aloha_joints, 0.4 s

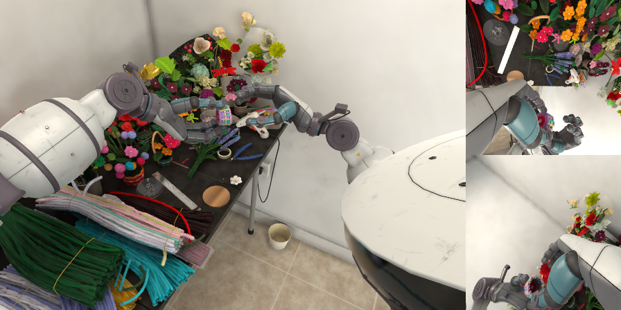R joints 62 30 -20 116 -102 32 -127, 741 -15 266, 0 100 0, 98 0 21, 68, tips 22 14 153, 30 102 154, 6 102 155. L joints 122 56 -81 105 126 -55 126, 742 63 261, 0 -100 0, -9 0 100, 39, tips 21 -29 154, 30 -88 155, 6 -89 155. Torso joints 284. Camera 89 227 750, 70 -22 -68, -29 -96 1
[2.121, 0.985, -1.418, 1.837, 2.191, -0.958, 2.198, 0.33, 0.021, -0.029, 0.154, 0.030, -0.088, 0.155, 0.006, -0.089, 0.155, 1.088, 0.524, -0.352, 2.023, -1.780, 0.557, -2.217, 0.57, 0.022, 0.014, 0.153, 0.030, 0.102, 0.154, 0.006, 0.102, 0.155, 0.284]

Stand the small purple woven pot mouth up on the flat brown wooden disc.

[2.121, 0.985, -1.417, 1.837, 2.191, -0.958, 2.198, 0.30, 0.021, -0.031, 0.153, 0.030, -0.087, 0.154, 0.006, -0.087, 0.155, 1.089, 0.512, -0.361, 2.026, -1.807, 0.557, -2.200, 0.57, 0.022, 0.014, 0.153, 0.030, 0.103, 0.154, 0.006, 0.101, 0.155, 0.284]
